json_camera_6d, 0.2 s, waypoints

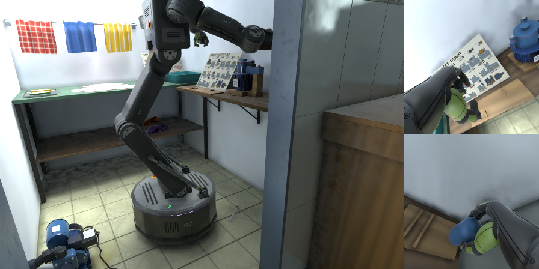R 581 -301 1198, 3 95 32, 92 -15 36, 51, tips 15 11 124, 24 76 126, 6 77 125, -10 41 57, -21 41 52. L -6 -594 1661, 3 95 32, -86 19 -48, 20, tips 17 -23 106, 17 -71 107, 6 -44 74, -9 -40 66, -22 -39 60. Base. Camera 1027, -3 -95 -32
{"right": {"position": [0.581, -0.301, 1.198], "rotation": [-0.385, -0.281, 0.879, 0.922, -0.152, 0.356], "gripper": 0.051, "thumb": [0.015, 0.011, 0.124], "index": [0.024, 0.076, 0.126], "middle": [0.006, 0.077, 0.125], "ring": [-0.010, 0.041, 0.057], "little": [-0.021, 0.041, 0.052]}, "left": {"position": [-0.006, -0.594, 1.661], "rotation": [0.513, 0.260, -0.818, -0.858, 0.188, -0.479], "gripper": 0.020, "thumb": [0.017, -0.023, 0.106], "index": [0.017, -0.071, 0.107], "middle": [0.006, -0.044, 0.074], "ring": [-0.009, -0.040, 0.066], "little": [-0.022, -0.039, 0.060]}, "base": [0.000, 0.000, 0.000]}

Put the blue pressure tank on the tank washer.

{"right": {"position": [0.564, -0.350, 1.202], "rotation": [-0.525, -0.262, 0.810, 0.851, -0.191, 0.490], "gripper": 0.036, "thumb": [0.016, 0.030, 0.122], "index": [0.023, 0.066, 0.124], "middle": [0.006, 0.068, 0.123], "ring": [-0.010, 0.041, 0.057], "little": [-0.021, 0.041, 0.052]}, "left": {"position": [-0.006, -0.594, 1.661], "rotation": [0.513, 0.260, -0.818, -0.858, 0.188, -0.479], "gripper": 0.020, "thumb": [0.017, -0.023, 0.106], "index": [0.017, -0.071, 0.107], "middle": [0.006, -0.044, 0.074], "ring": [-0.009, -0.040, 0.066], "little": [-0.022, -0.039, 0.060]}, "base": [0.000, 0.000, 0.000]}
